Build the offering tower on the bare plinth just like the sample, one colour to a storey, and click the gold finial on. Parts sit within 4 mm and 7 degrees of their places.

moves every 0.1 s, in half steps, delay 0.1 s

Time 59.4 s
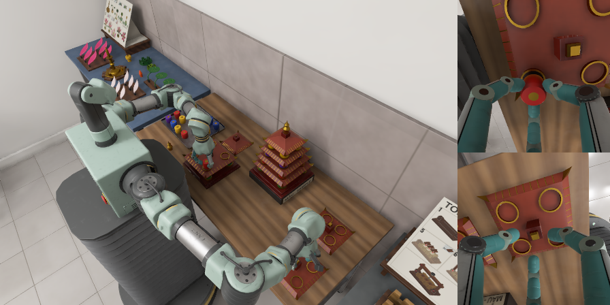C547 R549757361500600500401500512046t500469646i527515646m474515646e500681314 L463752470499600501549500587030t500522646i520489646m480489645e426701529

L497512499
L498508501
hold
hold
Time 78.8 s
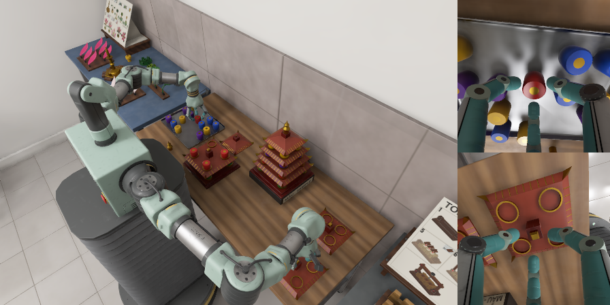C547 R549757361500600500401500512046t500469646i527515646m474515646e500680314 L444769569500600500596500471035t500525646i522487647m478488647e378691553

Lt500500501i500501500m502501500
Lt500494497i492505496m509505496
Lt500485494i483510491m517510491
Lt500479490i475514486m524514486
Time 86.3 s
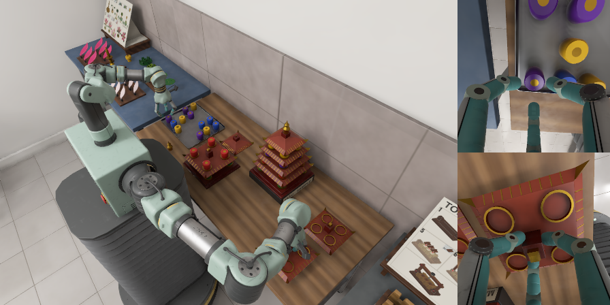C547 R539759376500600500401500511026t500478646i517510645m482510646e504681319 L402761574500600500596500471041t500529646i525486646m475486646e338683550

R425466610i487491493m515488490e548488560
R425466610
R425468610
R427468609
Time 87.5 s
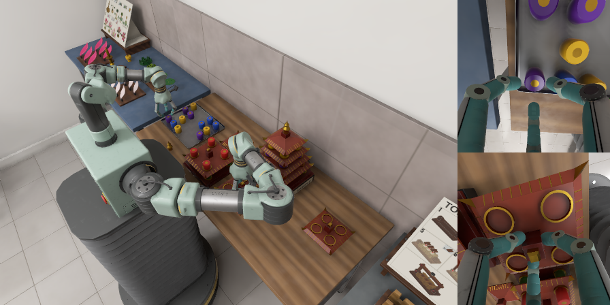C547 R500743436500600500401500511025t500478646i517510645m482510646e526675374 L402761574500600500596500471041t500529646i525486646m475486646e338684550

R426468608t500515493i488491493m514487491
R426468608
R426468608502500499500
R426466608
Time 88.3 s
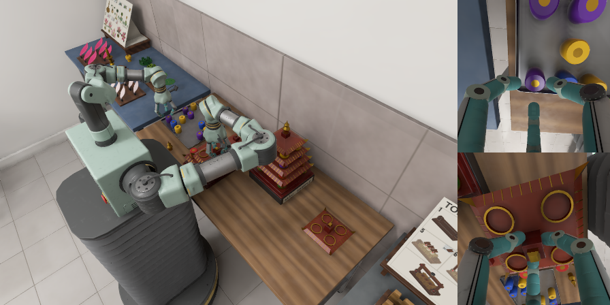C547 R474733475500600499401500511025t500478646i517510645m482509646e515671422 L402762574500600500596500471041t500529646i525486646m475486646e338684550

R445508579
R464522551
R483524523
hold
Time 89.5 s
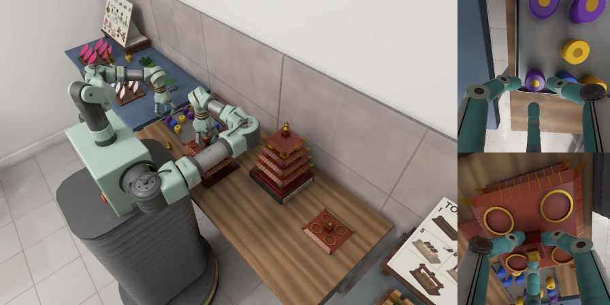C547 R465736489500600500401500511025t500477646i517509645m482509646e508674433 L402762574500600500596500471041t500529646i525486646m475486646e338684550

hold
hold
R503506496499500498500
R503512496498498496500
R503518496
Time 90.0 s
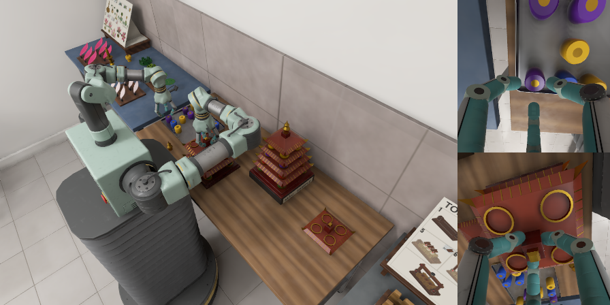C547 R465738489501600499401501511025t500477646i517509645m482509646e508674433 L402762574500600500596500471041t500529646i525486646m475486646e338684550

R501514497
R501512497
R501512497
R501512497
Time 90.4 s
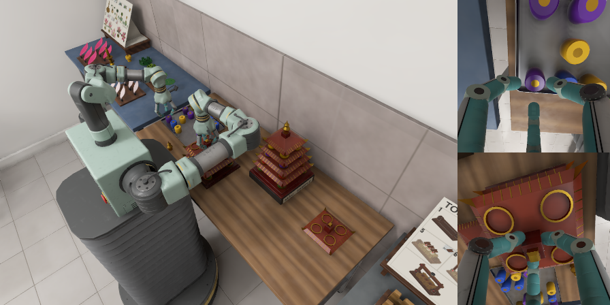C547 R465741489502600499401502510025t500477646i517509645m482509646e508676434 L402762574500600500596500471041t500529646i525486646m475486646e338684550

R498512496
R498506496t500516492i490491494
hold
hold
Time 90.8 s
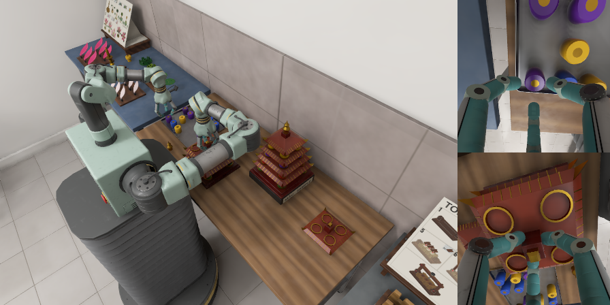C547 R465742489502600499401502511025t500477646i517509645m482509645e508677434 L402762574500600500596500471041t500529646i525486646m475486646e338684550

Rt500508497i495495498m507493497 L500514496
Rt500500501i499500500m501500500 L502532495
R501496497t500499500i501501500m499501500 L502542495
Rt500498500i502501500m498501500 L500538496t500497500i497502500m503502500
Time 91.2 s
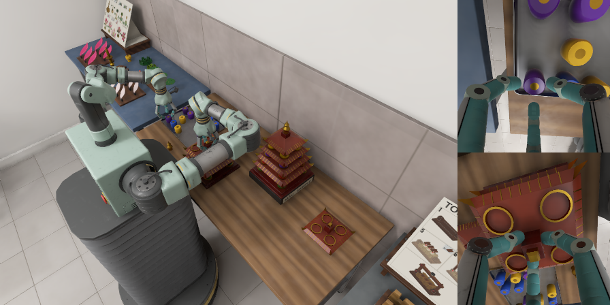C547 R465742489502600499401502510029t500475647i518510646m481510646e508677434 L402767574500600500596500471041t500528646i525486646m475486646e339685550

R501498497t500497499i503502499m497502499 L500524496t500489500i491506500m510505500
R498494496t500493500i507504500m493504500 L500512496t500494500i495503500m505503500
R498476496t500495500i508504501 L501502497t500496499i493504498m506504498
R502454495i506504501m495504501 Lt500491495i485509492m514509492
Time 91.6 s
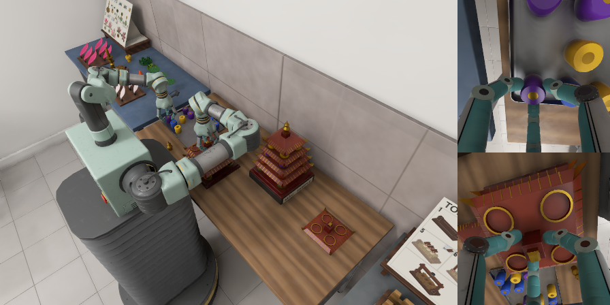C547 R465741489502600499401502511040t500470647i523513646m476513646e508677434 L402770573500600500596500471032t500523647i521488647m479488647e339687550

R514428484i503502501 Lt500484491i477513486m523513486
R529414469 Lt500483492
R554426444
R574452422 Lt500484493m522511488
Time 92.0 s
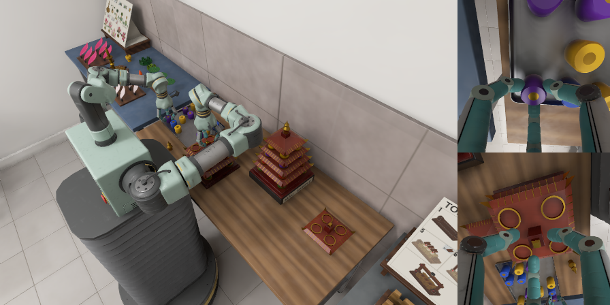C547 R471727483502600499401502510045t500469646i526515646m474515646e511667428 L402770574500600500596500471030t500523645i520489646m480489645e340687550

R589484407
R592504405
R592514405
R592518405
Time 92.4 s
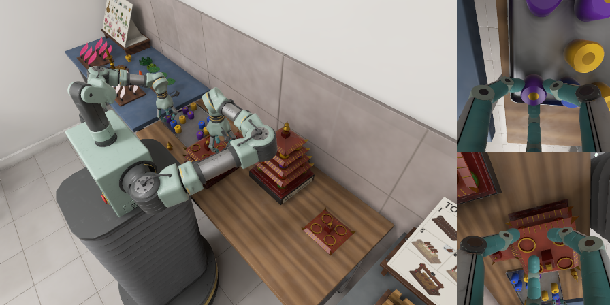C547 R488728466501600500401501510045t500469646i526515646m474515646e520667408 L402770573500600500596500471030t500523645i520489646m480489645e340687550

R592518405
R595518406
R595516406500500500500
R599516409
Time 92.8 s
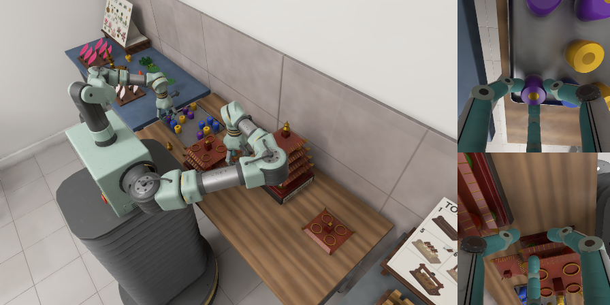C547 R503731452501600500401501510045t500469646i527515646m474515646e525668386 L402770573500600500596500471030t500523645i520489646m480489645e339687550

R600516410
R601518414500502500500
R602518416e492506413
R604518419e490504422
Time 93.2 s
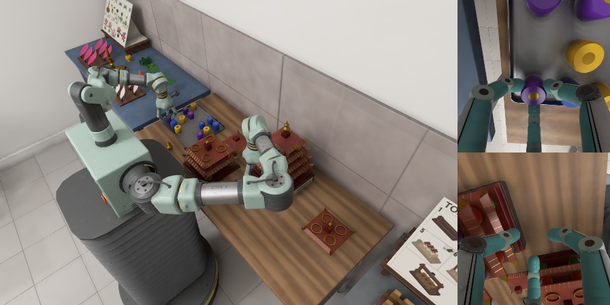C547 R521735437501600500401501511045t500469646i526515646m474515646e525670367 L402770573500600500596500471030t500523645i520489646m480489645e339687550

R605516421
R606516423
R607516425
R611516427 Li479513488
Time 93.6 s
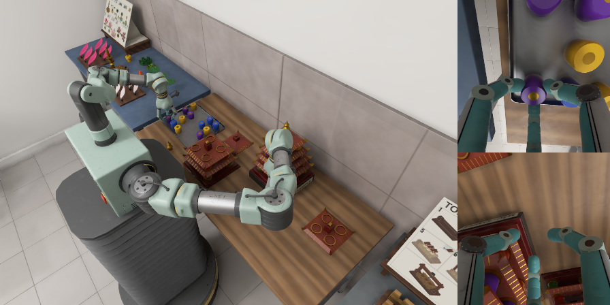C547 R540738423500600500401500511045t500469646i527515646m474515646e523671355 L402770573500600500596500471030t500523645i520489646m480489645e340686550

R612518429500500500500
R613518431
R611518432
R612518433
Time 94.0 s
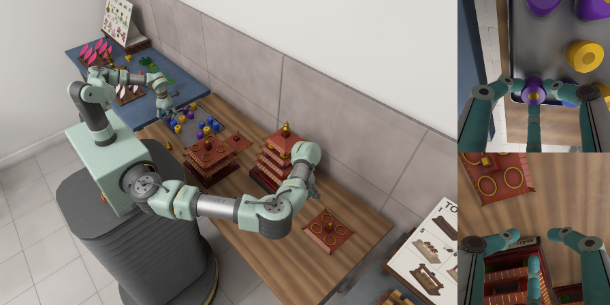C547 R560742411500600500401500511045t500469646i527515646m474515646e522673353 L402770573500600500596500471030t500523645i520489646m480489645e340686550

R610522434
R607530436
R594546443
R576560455
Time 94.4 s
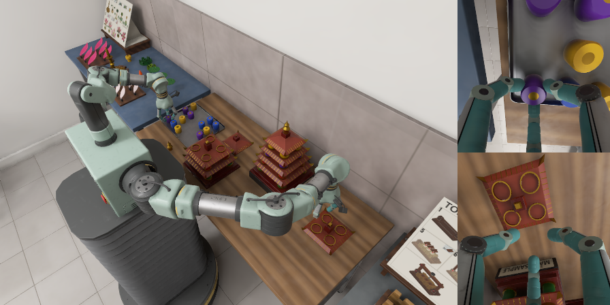C547 R580747400499600500401500511045t500469646i527515646m474515646e524677358 L402770573500600500596500471030t500523645i520489646m480489645e340686550

R548560472
R524550485
R506528494
R499510498502500499500
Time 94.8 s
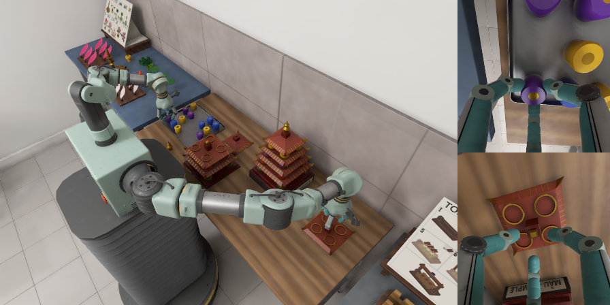C547 R586757396500600500401500511045t500469646i527515646m474515646e525683364 L402770573500600500596500471030t500523645i520489646m480489645e340686550

hold
hold
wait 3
R496496500
hold
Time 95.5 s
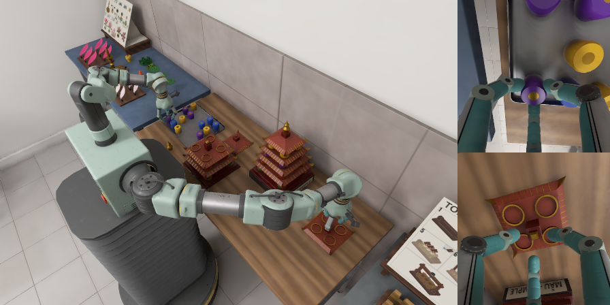C547 R586757397500600500401500511045t500469646i527515646m474515646e525683364 L402770573500600500596500471030t500523645i520489646m480489645e340686550

hold
hold
R497498499 L499478498
L501456493
L508430477
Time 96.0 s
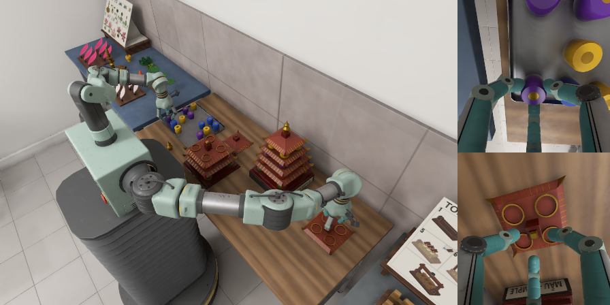C547 R586757397500600500401500511045t500469646i527515646m474515646e525683364 L402767573500600500596500471030t500523645i520489646m480489645e339685550

L516422453500498500500
L527428424500496500500
L537442399500496500500
L545454385500496500500
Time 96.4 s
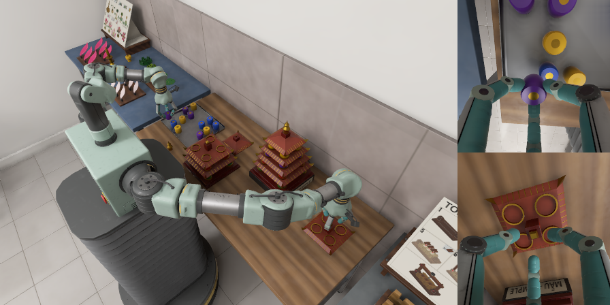C547 R586757397500600500401500511045t500469646i527515646m474515646e525683364 L408754559500600501596500473030t500523645i520489646m480489645e338682550

L547460380500496500500
L548464381498494501500
L548464381497494499500
L550464385497494499500
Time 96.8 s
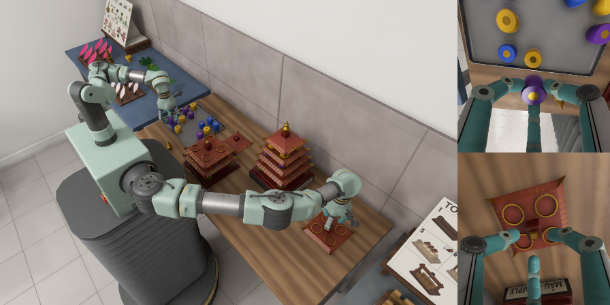C547 R586757397500600500401500511045t500469646i527515646m474515646e525683364 L417748538500600501597500476030t500523645i520489646m480489645e346681552

L551464384
L557464386500496500500
L560462388500494500500
L564462391e636486500
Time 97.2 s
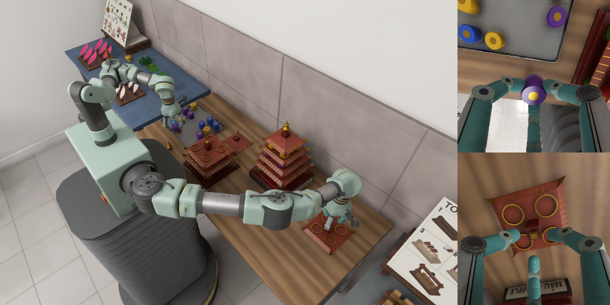C547 R586757397500600500401500511045t500469646i527515646m474515646e525683364 L426742521500600501598500478030t500523645i520489646m480489645e364681555

L568462393498494501500
L571464396498494501500
L575462399m522510488
L576464400499494498500
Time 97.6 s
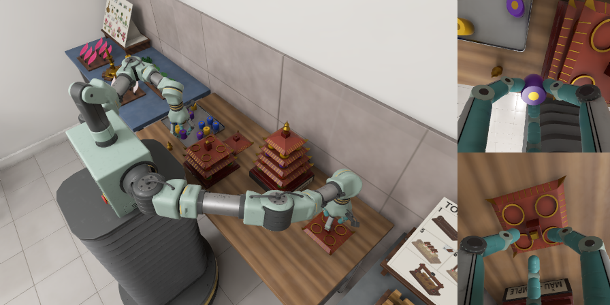C547 R586757397500600500401500511045t500469646i527515646m474515646e525683364 L439736502500600501598500482030t500523645i520489646m480489645e389678552

L579464401499494498500
L580468403
L581472405500496500500
L574490410500496500500
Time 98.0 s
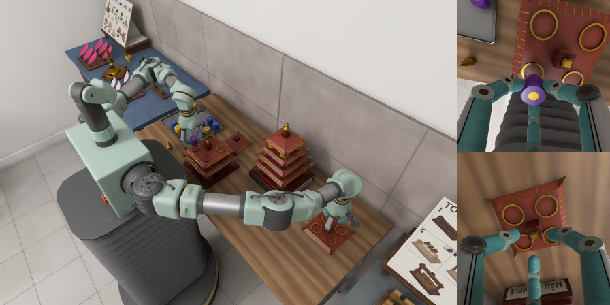C547 R586757397500600500401500511045t500469646i527515646m474515646e525683364 L454731485500600501599500485030t500523645i520489646m480489645e413676542

L566508419499494498500
L545526444
L522530470
L507522492
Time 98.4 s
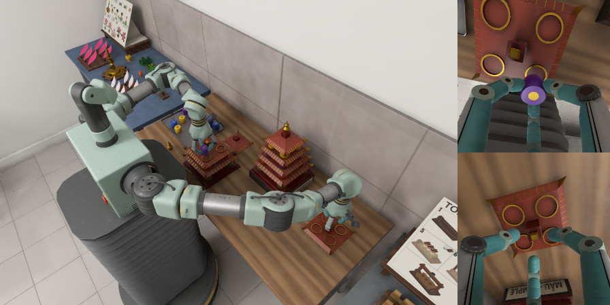C547 R587757396500600500401500511045t500469646i527515646m474515646e525683364 L464734474500600501599500488030t500523645i520489646m480489645e426678533

hold
hold
L497498499
hold
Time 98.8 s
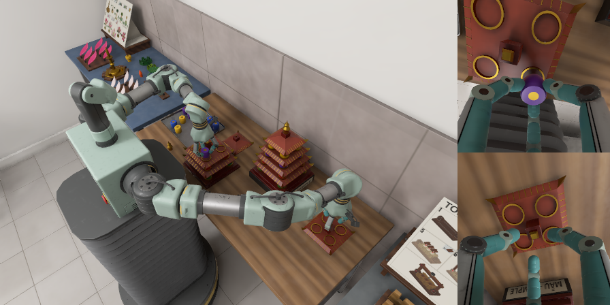C547 R586757397500600500401500511045t500469646i527515646m474515646e525683364 L464735474501600500599500488030t500523645i520489646m480489645e426679533

L497500499
L496508502
L495518503
L495522503
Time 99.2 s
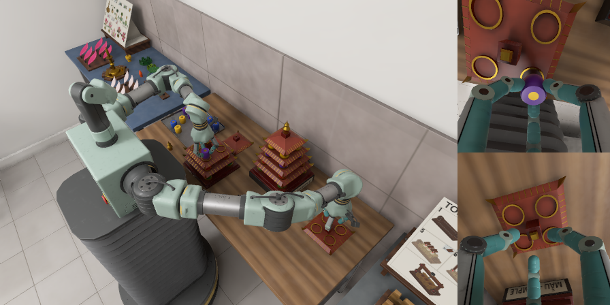C547 R586757396500600500401500511045t500469646i527515646m474515646e525683364 L464737474501600500599500487030t500523645i520489646m480489645e426680533

L496518502
L496516500
L496512500
L496508500
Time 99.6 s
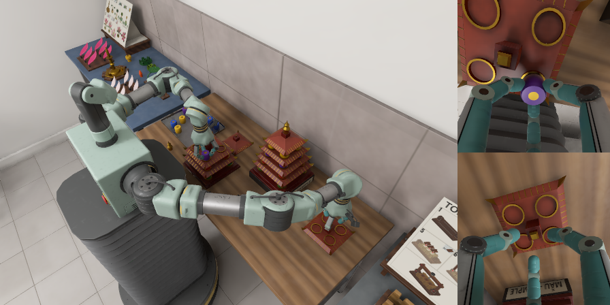C547 R586757397500600500401500511045t500469646i527515646m474515646e525683364 L463741474500600500599500487030t500523645i520489646m480489645e426683533

hold
Lm521511489
hold
L498500501
Lt500488495i483509491m516509492
Lt500496499i494503498m506503498
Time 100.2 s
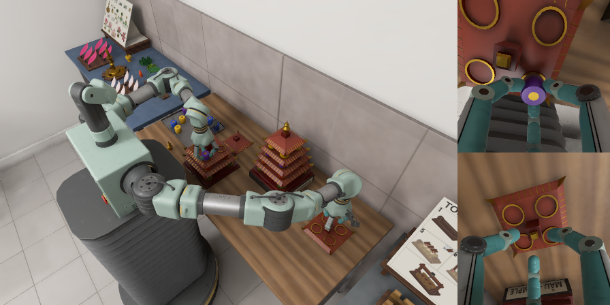C547 R586757397500600500401500511045t500469646i527515646m474515646e525683364 L463741474501600500599499487030t500523645i520489646m480489645e426683533

L498498501t500501500i501500500m500499500
Lt500502500i502499500m498499500
L496494502t500503500i502499500m498499500
L496476500
L496454505
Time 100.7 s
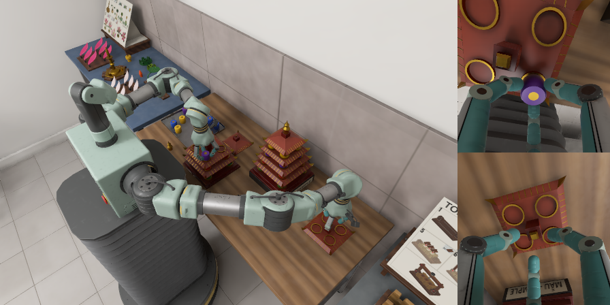C547 R586757397500600500401500511045t500469646i527515646m474515646e525683364 L463741474501600500599500487035t500526646i522488646m478488646e425682533

L488434524i501499500m499499500e482462514
L480428552t500501500i502499500m498499500
L468450585t500502501
L461482609i502499501m499499501
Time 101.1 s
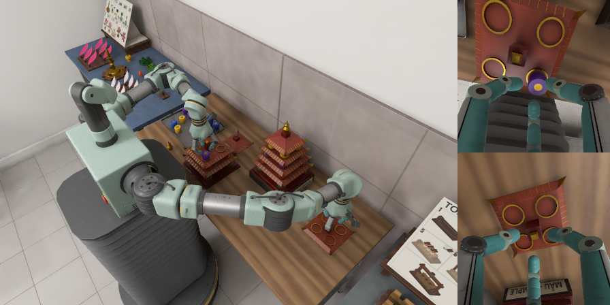C547 R586757396500600500401500511045t500469646i527515646m474515646e525683364 L462730479501600500599499487038t500527646i524487646m476487646e419675538

L454512622m499499501
L455526624
L457532623
L457534623
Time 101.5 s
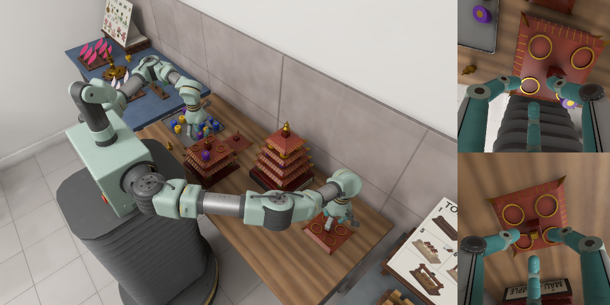C547 R586757397500600500401500511045t500469646i527515646m474515646e525683364 L454732501501600500599499487042t500529647i525486647m475486647e399675548

L457534623
L457534623
L455534624
L455532624
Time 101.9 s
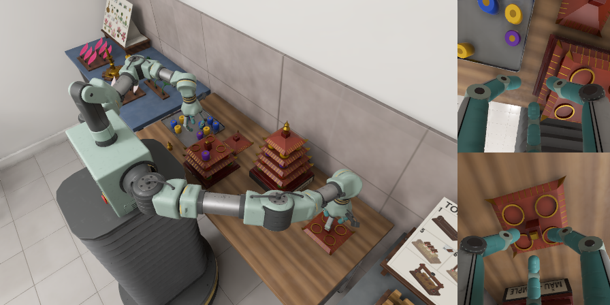C547 R586757397500600500401500511045t500469646i527515646m474515646e525683364 L447738522501600500599499487042t500529647i525486647m475486647e381678553

L455532624
L457532623
L457534623
L457534623
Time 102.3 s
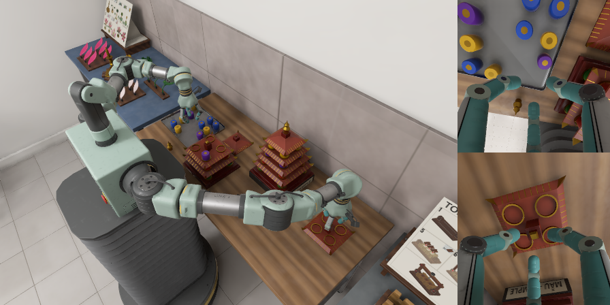C547 R586757397500600500401500511045t500469646i527515646m474515646e525683364 L440744544501600500599499487042t500529647i525486647m475486647e368679555

L457534623
L456532621
L458532620
L458534620
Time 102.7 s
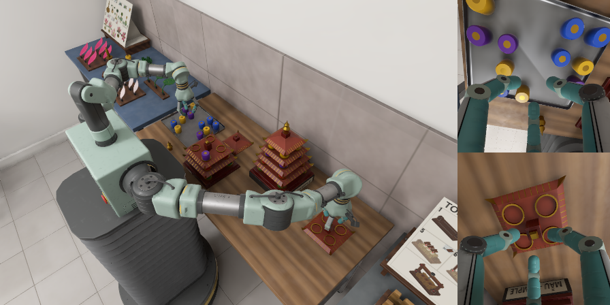C547 R586757397500600500401500511045t500469646i527515646m474515646e525683364 L432751566501600499599499487042t500529647i525486647m475486647e362682555

L461536614
L464538603
L473536576
L483530548
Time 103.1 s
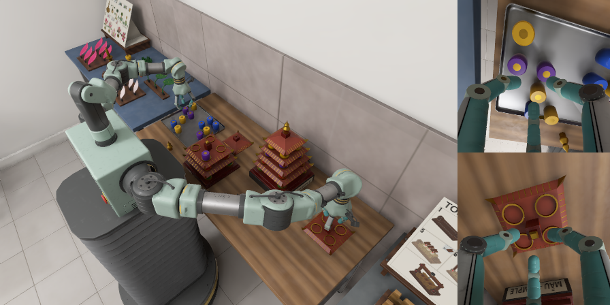C547 R586757397500600500401500511045t500469646i527515646m474515646e525683364 L426758586501600499599499487042t500529647i525486647m475486647e364685554

L491518521
hold
hold
hold
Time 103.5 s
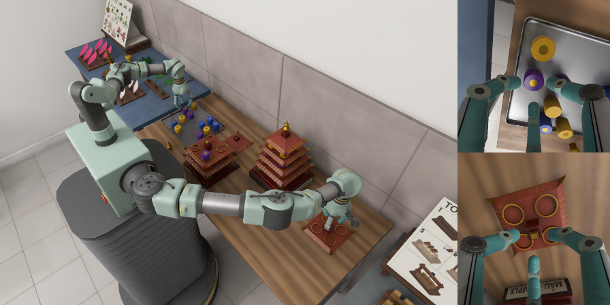C547 R586757397500600500401500511045t500469646i527515646m474515646e525683364 L424761591501600500599499487042t500529647i525486647m475486647e365686554

L497516499
L497534499
L497546499
L500540500t500495500i496502500m504502500
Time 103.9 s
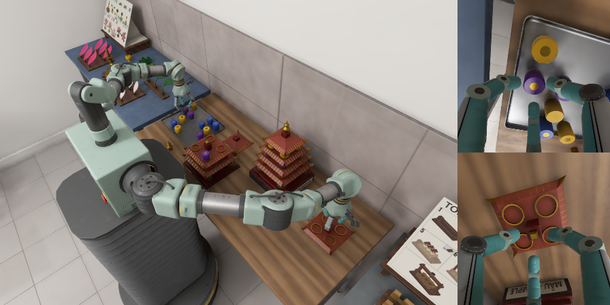C547 R586757397500600500401500511045t500469646i527515646m474515646e525683364 L424767591500600500599500488042t500529647i525486647m475486647e366689554

L499526498t500491500i492504500m508504500
L499512498t500494498i492504497m508504497
Lt500488495i484509493m516509493
Lt500483491i477513486m523514486
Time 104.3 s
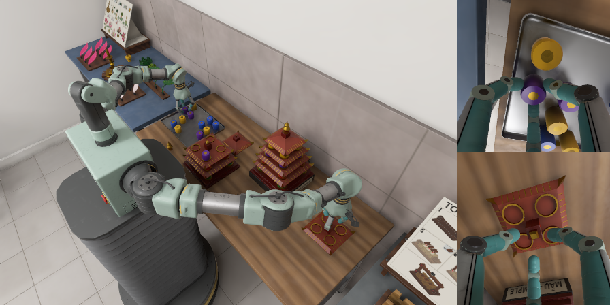C547 R586757397500600500401500511045t500469646i527515646m474515646e525683364 L424770591501600500599499487031t500523646i521488646m479488646e366691554

Lt500482491i477513486m523514486
Lt500488495i484509492m516510492
hold
L499494498
L497478499
L500456496
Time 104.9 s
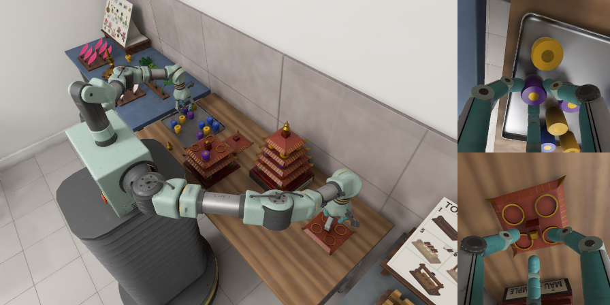C547 R586757397500600500401500511045t500469646i527515646m474515646e525683364 L424769591501600500599499487030t500523646i520489646m480488646e366690554

L508430480
L519418456
L536422427
L547438405
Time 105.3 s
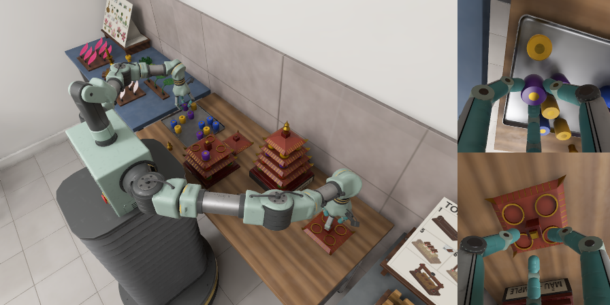C547 R586757397500600500401500511045t500469646i527515646m474515646e525683364 L426759587501600500599499487030t500523646i520489646m480488646e364684554

L555452391
L559458387
L559460385
L559460385
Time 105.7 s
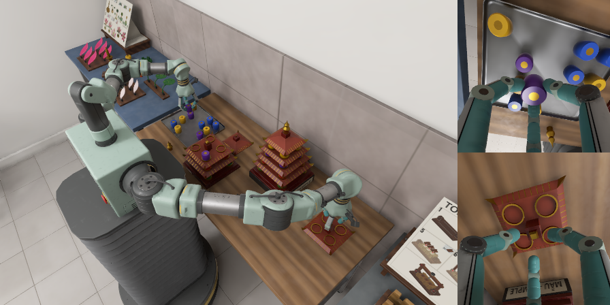C547 R586757397500600500401500511045t500469646i527515646m474515646e525683364 L436750568501600501599499487030t500523646i520489646m480488646e368681555

L557462386
L559462385
L557462386
L557462386
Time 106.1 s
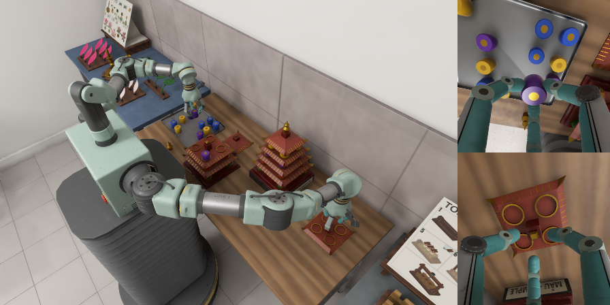C547 R586757397500600500401500511045t500469646i527515646m474515646e525683364 L447744548501600501599499487030t500523646i520489646m480488646e378678554

L558462387
L557462386
L557462386
L557462386
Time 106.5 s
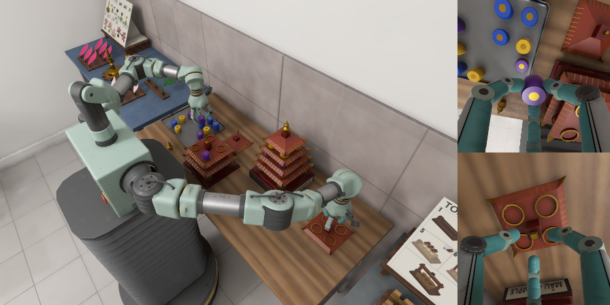C547 R586757397500600500401500511045t500469646i527515646m474515646e525683364 L458737528501600501599500487030t500523646i520489646m480489646e393676551

L558462387
L558462387
L557466386
L555474387
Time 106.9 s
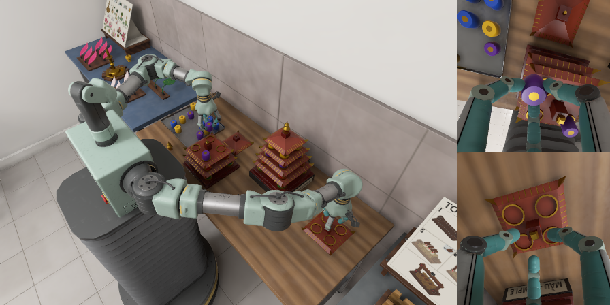C547 R586757397500600500401500511045t500469646i527515646m474515646e525683364 L469731507501600501599500488030t500523646i520489646m480489646e411672543

L553496395
L544516408
L529534439
L513538468e531536477
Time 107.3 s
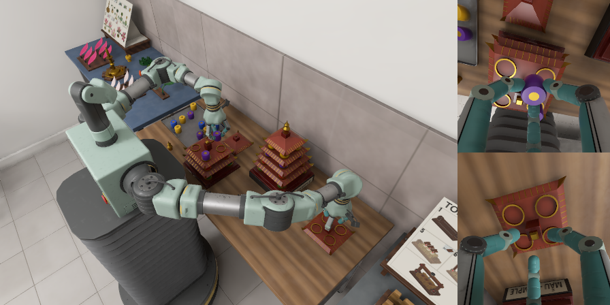C547 R586757396500600500401500511045t500469646i527515646m474515646e525683364 L478731489500600501599500487030t500523646i520489646m480489646e425674533

L502526492e511528492
Le504520498
L498500501i485509493m516510492
hold
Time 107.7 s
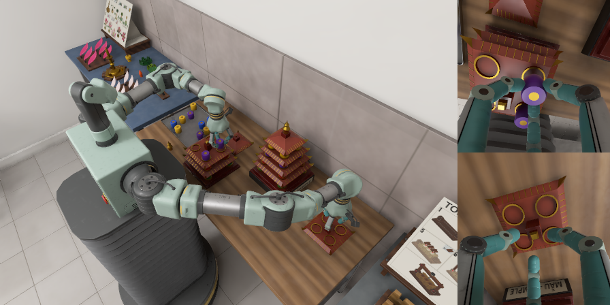C547 R586757397500600500401500511045t500469646i527515646m474515646e525683364 L480735487501600500599499488030t500523646i520489646m480489646e426678533

hold
hold
hold
L494496501
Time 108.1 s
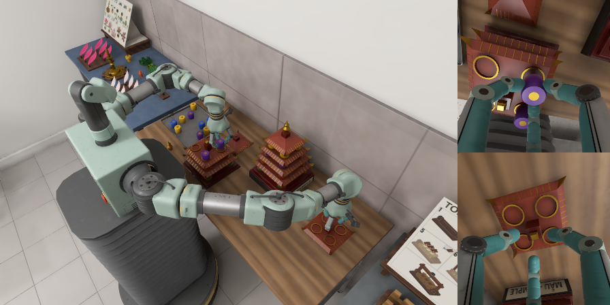C547 R586757396500600500401500511045t500469646i527515646m474515646e525683364 L480736487501600500599499487030t500523646i520489646m480489646e426678533

hold
L495496503
L496498502
hold
